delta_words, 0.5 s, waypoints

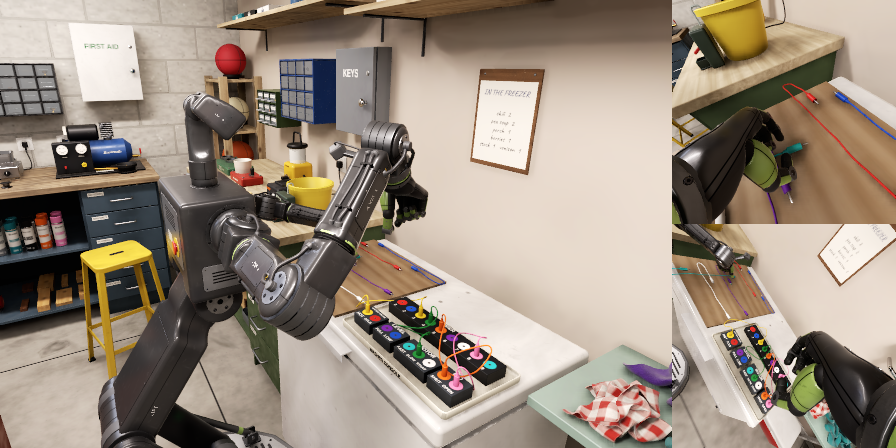R 119 312 809, 0 100 0, 50 0 87, 12, tips 18 28 106, 18 66 107, 6 44 74, -10 41 66, -22 39 59. L 65 656 1466, 38 91 16, 37 0 -93, 11, tips 18 -29 106, 18 -66 108, 6 -43 74, -10 -40 66, -21 -39 60. Base. Camera 686, 0 34 94, 100 0 0

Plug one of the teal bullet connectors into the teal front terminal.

R left 2 up 1 away 1 open 1i500500500m500500500r500500500l500500500 L right 1 down 2 away 3t500500500i500500500m500500500r500500500l500500500 B500500500
